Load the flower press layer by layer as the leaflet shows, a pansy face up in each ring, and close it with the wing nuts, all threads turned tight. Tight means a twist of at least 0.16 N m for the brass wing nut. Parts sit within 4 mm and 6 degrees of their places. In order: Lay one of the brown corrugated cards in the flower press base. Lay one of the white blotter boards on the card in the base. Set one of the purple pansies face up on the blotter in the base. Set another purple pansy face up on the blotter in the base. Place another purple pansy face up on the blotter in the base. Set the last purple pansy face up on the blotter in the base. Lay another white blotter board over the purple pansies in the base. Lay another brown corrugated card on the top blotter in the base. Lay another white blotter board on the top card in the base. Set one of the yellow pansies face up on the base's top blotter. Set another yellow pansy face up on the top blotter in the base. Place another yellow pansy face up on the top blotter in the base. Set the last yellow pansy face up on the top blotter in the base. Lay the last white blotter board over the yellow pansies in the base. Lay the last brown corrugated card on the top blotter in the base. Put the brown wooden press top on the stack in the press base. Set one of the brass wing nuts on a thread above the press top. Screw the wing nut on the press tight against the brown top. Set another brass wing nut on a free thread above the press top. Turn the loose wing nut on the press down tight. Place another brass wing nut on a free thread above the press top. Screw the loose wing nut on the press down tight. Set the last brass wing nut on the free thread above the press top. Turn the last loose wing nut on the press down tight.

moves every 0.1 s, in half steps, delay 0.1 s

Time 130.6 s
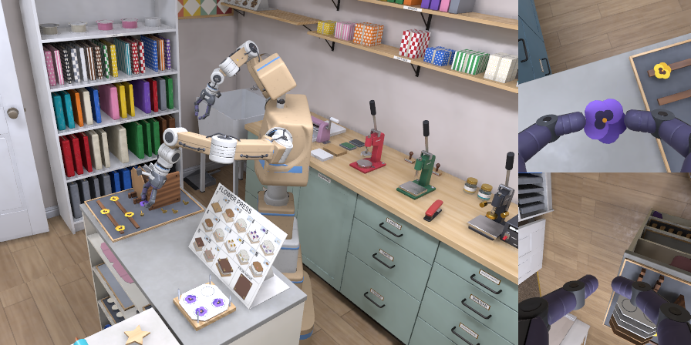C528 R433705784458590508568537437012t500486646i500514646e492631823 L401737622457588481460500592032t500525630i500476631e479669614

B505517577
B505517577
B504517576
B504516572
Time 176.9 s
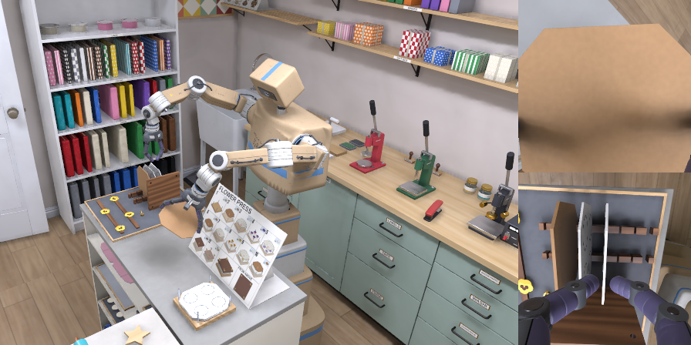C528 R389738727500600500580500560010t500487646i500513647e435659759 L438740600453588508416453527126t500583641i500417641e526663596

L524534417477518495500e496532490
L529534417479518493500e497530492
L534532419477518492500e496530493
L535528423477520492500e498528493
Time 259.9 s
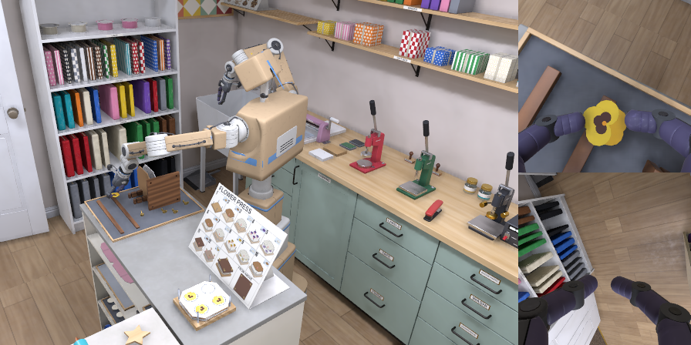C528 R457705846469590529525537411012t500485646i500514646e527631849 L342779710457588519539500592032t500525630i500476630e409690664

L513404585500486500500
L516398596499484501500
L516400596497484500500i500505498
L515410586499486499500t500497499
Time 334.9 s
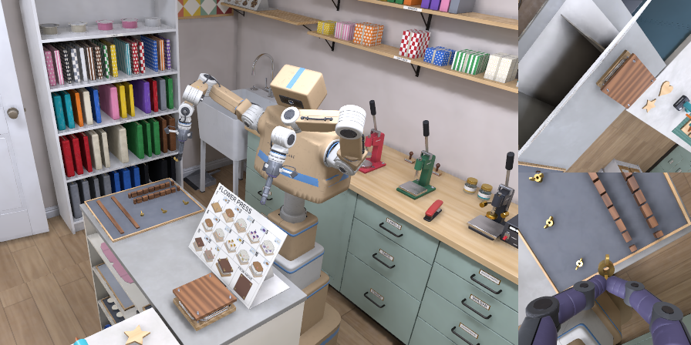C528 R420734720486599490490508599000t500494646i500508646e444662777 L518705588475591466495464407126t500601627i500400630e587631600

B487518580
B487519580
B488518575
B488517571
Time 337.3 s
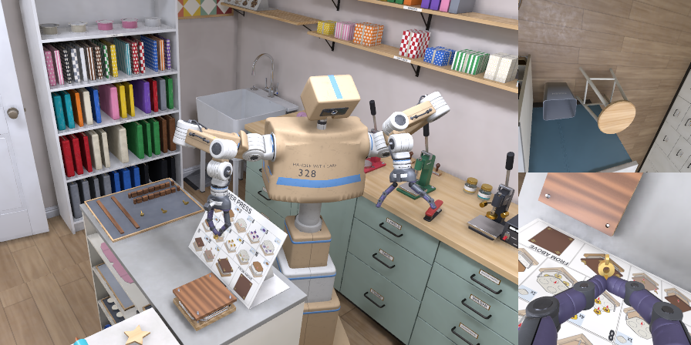C528 R478734576501599483412509546000t500494646i500508646e444662628 L641705585515591460575463444126t500601627i500400630e670631650

B519496568
B518497563
B516498554
B512498543
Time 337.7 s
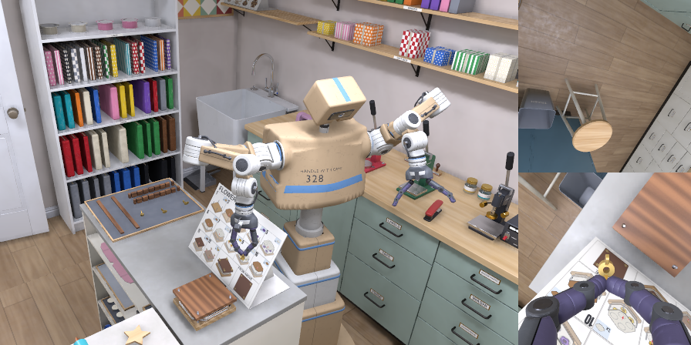C528 R504734549504599484404508525000t500494646i500508646e461662589 L661705594523591465585463462126t500601627i500400630e675631664

B509498533
B506499521
hold
hold
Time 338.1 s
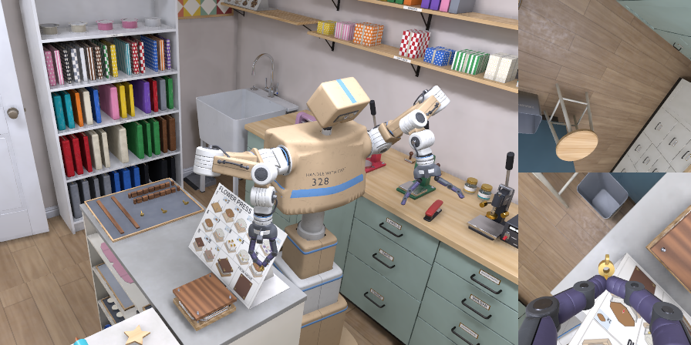C528 R515734540506599484402508517000t500494646i500508646e467662579 L668705598526591467588464469126t500601627i500400630e676631668

hold
hold
hold
R490500493
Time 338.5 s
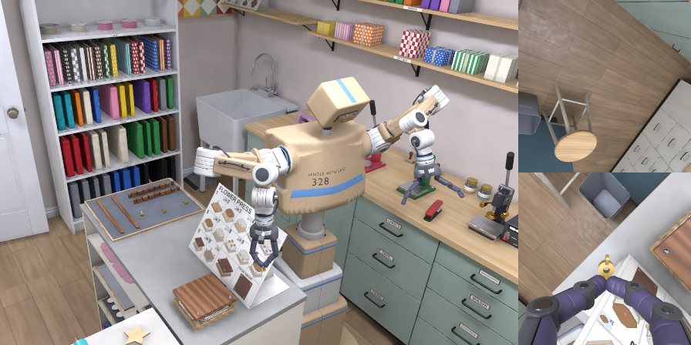C528 R515734540506599484402509517000t500494646i500508646e467662579 L668705598526591467588463470126t500601627i500400630e676631668

R476506482501500501500
R450514463504500501500
R430522446504500501500
R408530437506500503500e498512496
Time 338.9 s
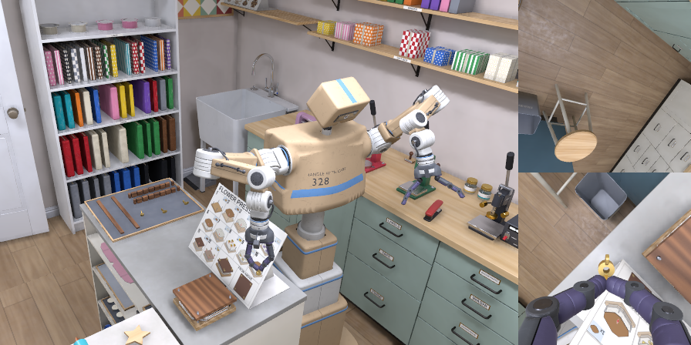C528 R510736535505599486402508517000t500494646i500508646e466664579 L668705598526591467588464470126t500601627i500400630e676631668

R393538436507502504500e507508490
R387542450506502506500
R386550468506500506500
R392554497507500507500
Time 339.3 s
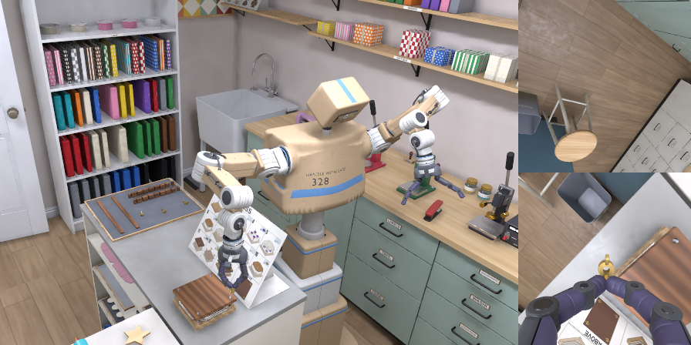C528 R488744523504600492402506518000t500494646i500508646e466667577 L668705598526591467588463470126t500601627i500400630e676631668

R403558520507500507500
R430552535507500504500
R453544538506502503500e480542509
R478528526
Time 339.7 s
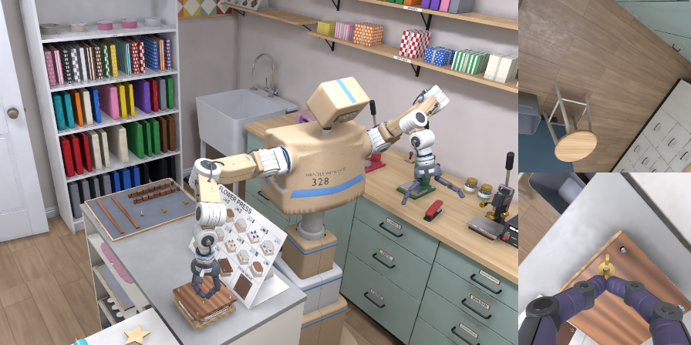C528 R467758526502600499402502519000t500494646i500508646e462677579 L668705598526591467588463470126t500601627i500400630e676631669

R492516514500500503500
R499504504
hold
hold
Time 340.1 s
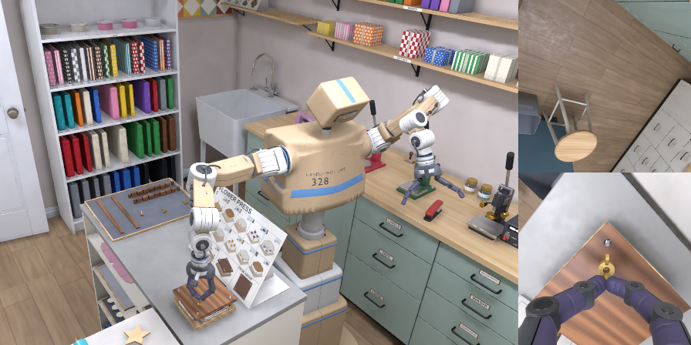C528 R465761528500600500402500519000t500494646i500508646e461679580 L668705598526591467588464470126t500601627i500400630e676631668

hold
R502496504
hold
R504496504
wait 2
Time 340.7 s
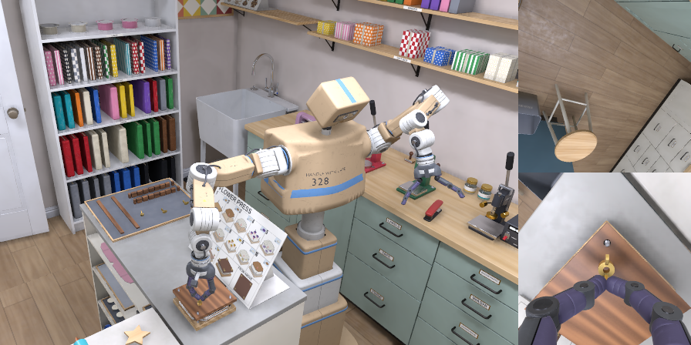C528 R465761528500600500402500519000t500494646i500508646e461679580 L668705598526591467588463470126t500601627i500400630e676631668

hold
R499496499500498500500
R497500494499494501500
R497504489497488503500
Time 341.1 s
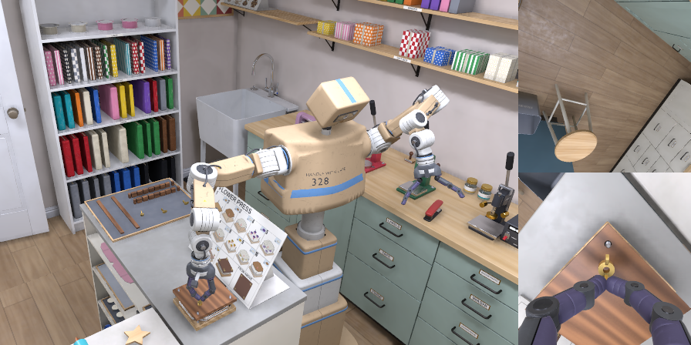C528 R465762528500600500402500518000t500494646i500508646e461679579 L668705598526591467588463470126t500601627i500400630e676631668

R495506485496484504500
R495508487496484504500e510504490
R496508493497486503500e508506491
R497504497496490502500e506504494
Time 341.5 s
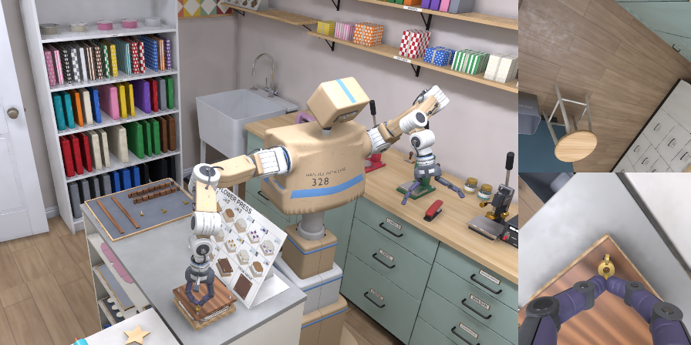C528 R464764524498600498400498507000t500494646i500508646e463679577 L668705598526591467588464470126t500601627i500400630e676631668

R500500500
hold
R500496503500500500500
R500496503
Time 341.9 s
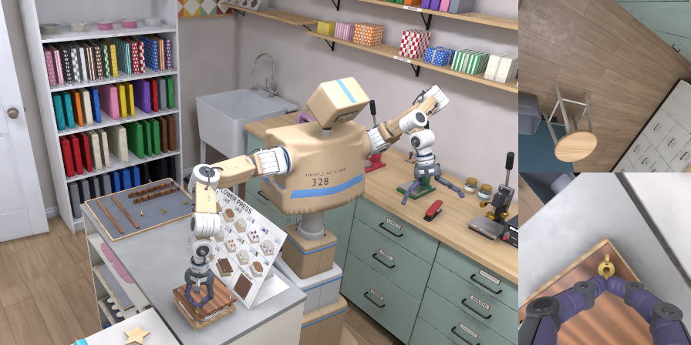C528 R463765524497600496400497504000t500494646i500508646e463680577 L668705598526591467588463470126t500601627i500400630e676631669

hold
Rt500516491i500476487
R500498506
hold
R502498504
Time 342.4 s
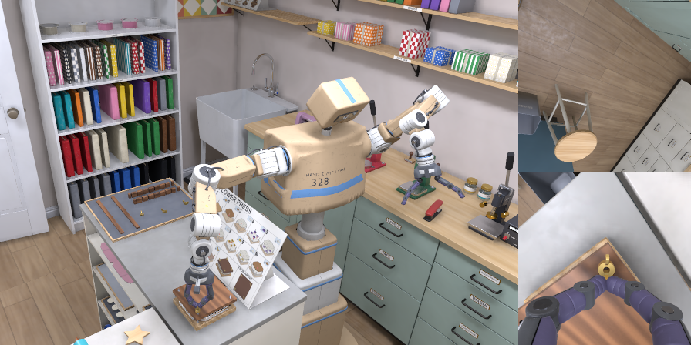C528 R463765524497600497400497504000t500495646i500508646e463680577 L668705598526591467588464470126t500601627i500400630e676631668

R502500504
R502502504
hold
R500500503
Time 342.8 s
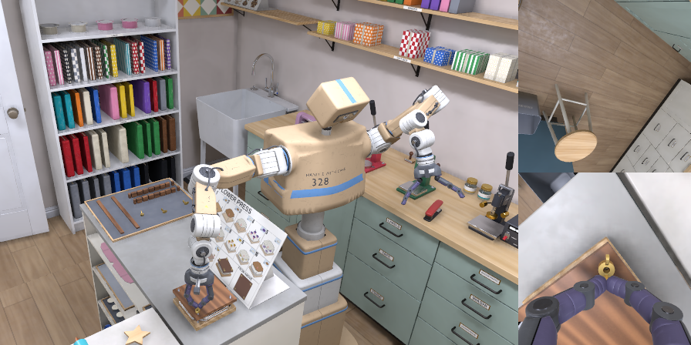C528 R463766524497600497400497504000t500495645i500508646e463680577 L668705598526591467588463470126t500601627i500400630e676631668

R500500503
R502500504
R502500504
hold
